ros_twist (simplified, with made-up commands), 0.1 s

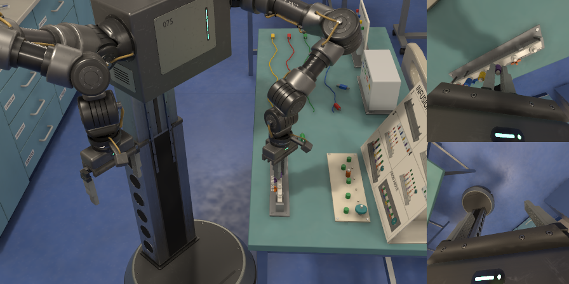R 334 -425 342, 0 0 -100, 0 -100 0, 110. L 396 93 70, 0 0 -100, -2 -100 0, 13. Camera 1141 -854 1138, -58 53 -62, 71 70 -6

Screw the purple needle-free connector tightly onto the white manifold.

right_twist: {linear: {x: 0.000, y: 0.000, z: 0.000}, angular: {x: 0.00, y: 0.00, z: 0.00}}
right_gripper: {position: 0.110}
left_twist: {linear: {x: 0.000, y: -0.005, z: -0.002}, angular: {x: 0.04, y: 0.00, z: -2.05}}
left_gripper: {position: 0.000}
